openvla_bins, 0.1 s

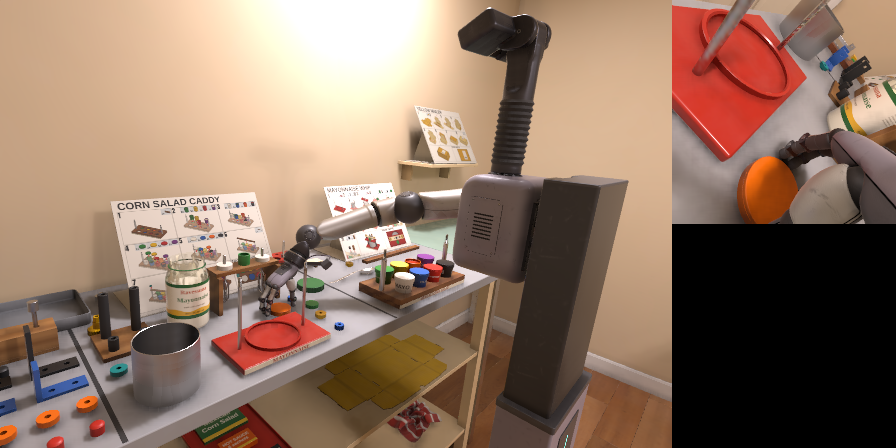R -149 220 1007, -7 97 23, -72 11 -68, 74, tips 13 -4 105, 20 83 105, 5 82 105, -8 34 56. Base. Camera 1317, 6 -97 -23

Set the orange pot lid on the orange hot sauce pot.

128 128 128 128 128 128 235 128 128 128 128 128 128 128 128 128 128 128 128 128 128 128
